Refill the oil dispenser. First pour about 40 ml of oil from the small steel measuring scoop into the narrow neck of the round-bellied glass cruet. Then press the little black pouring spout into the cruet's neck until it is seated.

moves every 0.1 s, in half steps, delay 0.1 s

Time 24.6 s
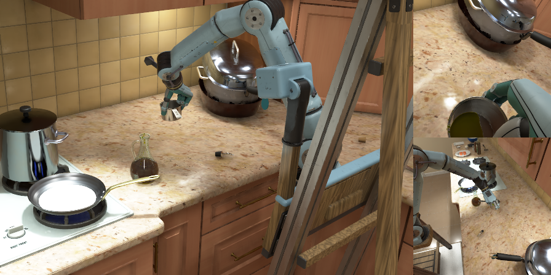C525 R475679703477596514561503579070t514504624i524589625m506589625r490543556l478541551e538575629

R509572573501542513500
R508578571500542509500t502516500
R509584562500538504500e437568549
R506584552499532503500e441568545
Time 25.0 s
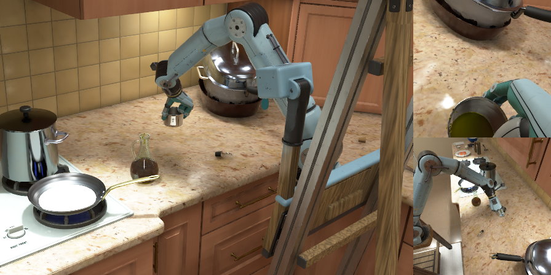C525 R476692717474594521579508561070t514504624i524589625m506589625r490543556l478541551e528584639

R504576538501524502500
R504564527500516500500
R504548514500508500500
R503534507
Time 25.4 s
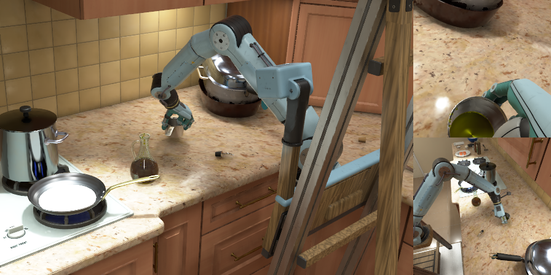C525 R477706725477594525588509547070t515504624i524589625m506589625r490543556l478541551e519596646

R503520501
R502512499
hold
hold
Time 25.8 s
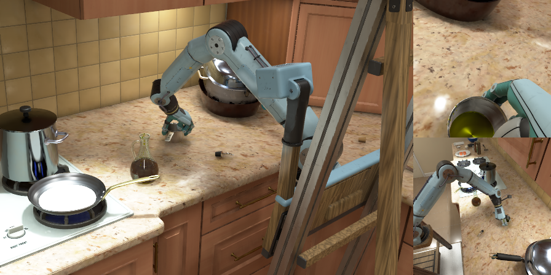C525 R478712727477594525589510545070t515504624i524589625m506589625r490543556l478541551e517599648

hold
R502500499t500508500i500495500m500497499
Rt499500500i499500500m500499500
Rt500499500i500501500m500501500
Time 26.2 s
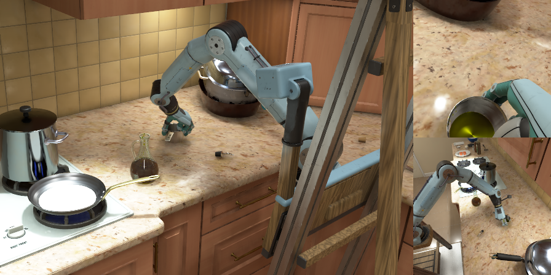C525 R478712726477594525589509546070t515504624i524589625m506589625r490543556l478541551e517599648

hold
Rt501500500i500501500m500501500
Rt500499500i500501500m500502500
Rt500495500i500505500m500505500
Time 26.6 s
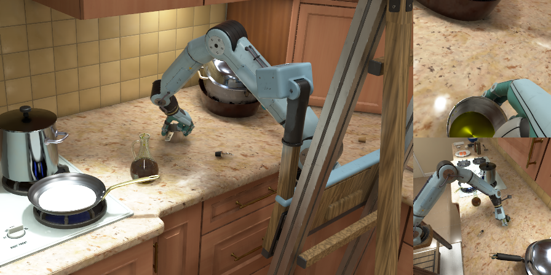C525 R478712727477594525589510546073t515502624i524591625m506590625r490543556l478541551e517599648

Rt500493500i500507500m500508500r500500503l501498502
Rt500491500i500509500m500510500r500499504l500498505
Rr500496505l500499504
Ri500503500m500504500r500498505l500500503
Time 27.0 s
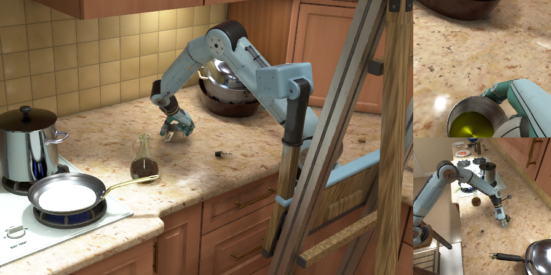C525 R478712727477594525589510546089t515494624i524599625m506598625r490543559l479540553e517599648

Rr500500504l500501503
Rr500501504
Rr500500503l500500502
Rr500500503
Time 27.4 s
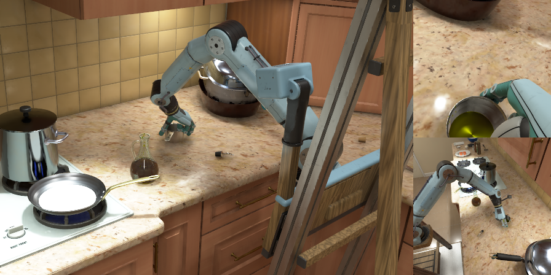C525 R478712726477594525589510546096t515491624i524602625m506602625r490541564l478540557e517599648

Rr500500503
Rr499500503l501500501
hold
R502498499
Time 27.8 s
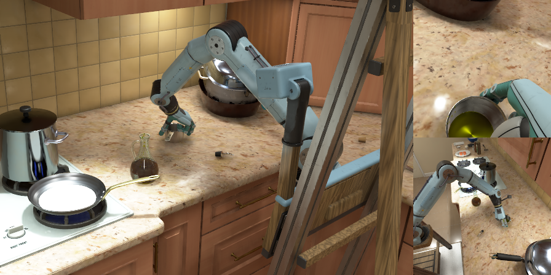C525 R478712726477594525589509545096t515491624i524602625m506602625r490540566l478540558e517599648

R502488499l500499501e511488515
R501476497r500500501e521474528
R502458499r501500500e528460533
R503446497r501500499e531452530
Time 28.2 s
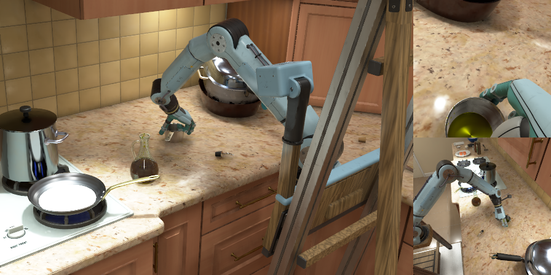C525 R478710726477594525589509546096t515491624i524602625m506602625r489540568l478539560e519597650

R501438497r500500498e531448525
R502436499e527450521
R502444499e518454516
R502448499e517454512
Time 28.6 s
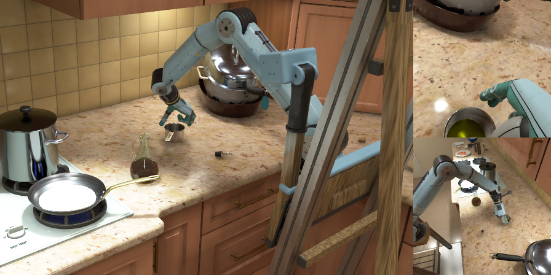C525 R478700726477594525589510546096t515491624i524602625m506602625r490540566l478539560e524588655

R501448497e515456513
R501450497e514456511
R502446499e514456511
R502446499e514456511
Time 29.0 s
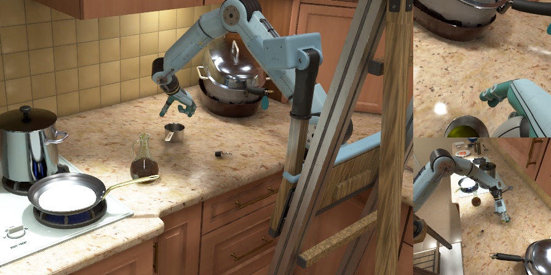C525 R478692726477594525589509545096t515491624i524602625m506602625r490540566l478539560e527580657

R502448499e514456511
R502450499e511458510
R499448498e514458511
R502446499e514458511
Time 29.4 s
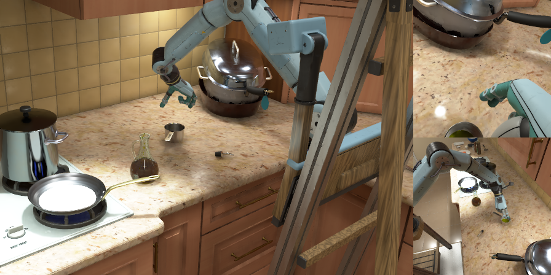C525 R478682726477594525588510546096t515491624i524602625m506602625r490540566l478539560e529572659

R501448497e515458513
R502454499e514462516
R500466500e510472517
R500480500e509486516
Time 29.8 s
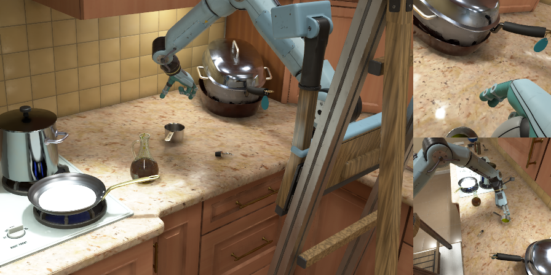C525 R478673726477594525589510545096t515491624i524602625m506602625r490540566l478539560e532565661

Re508496512
hold
hold
hold
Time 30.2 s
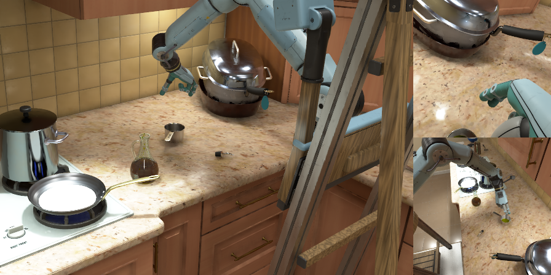C525 R478671727477594525589510546096t515491624i524602625m506602625r490540566l478539560e533563663

Ri499500500
Ri498501500m499488499
Rt500498499i495502499m499466490
Rt500497499i493503499m499449468
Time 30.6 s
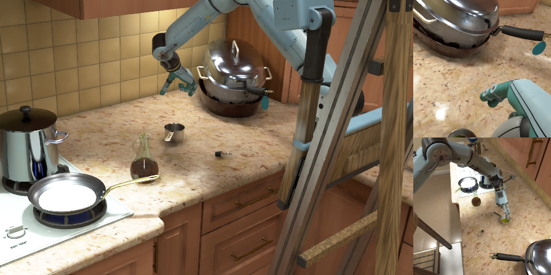C525 R478671727477594525589510546094t515491624i523602625m506599625r490540566l478539560e533563663

Rt500497499i494503499m501457455
Rm501478463
Ri498500500
Rm500499494
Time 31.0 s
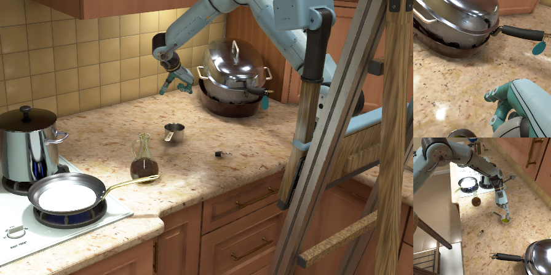C525 R478671727477594525589510546071t515488623i516605624m506544581r490540566l478539560e533563663

Rm500500497
hold
R503496497500498500500t500507502i500497501
R509494491499496498500t500510502i500494502
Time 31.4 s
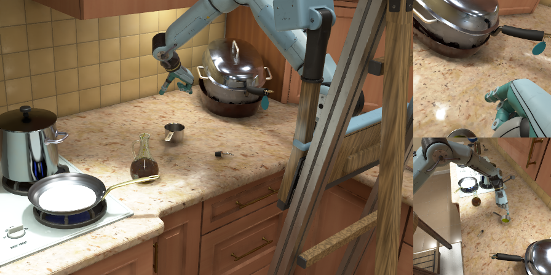C525 R478671727477594525589510546071t515488623i515605624m506544574r490540566l478539560e533563663

R520494486501490497500t500511501i500491501
R533494476501482493500t500510500i500490501
R547500468502474490500t500509500i500490500
R558504458501466488500t500510500i500491500
